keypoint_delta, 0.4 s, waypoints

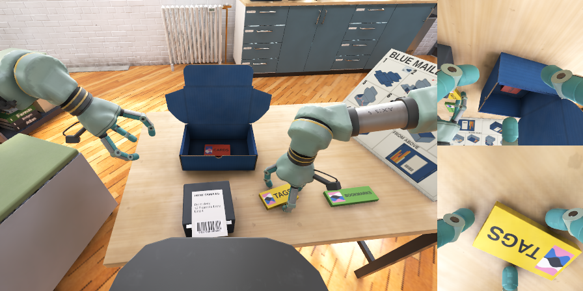R 190 487 304, 0 100 -1, -94 0 -35, 77, tips 0 -47 147, 40 23 147, -41 23 146. L -215 362 383, 51 85 14, -70 31 64, 68, tips 0 42 147, 37 -21 147, -36 -21 146. Base. Head 0 44. Camera 1282, 0 70 71, 100 0 0

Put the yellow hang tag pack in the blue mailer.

R501501499483500496513499507t500508499i491495499m509495499 L499500500504498497498501503t500500500i500500499m500500500 B499500500 E499500
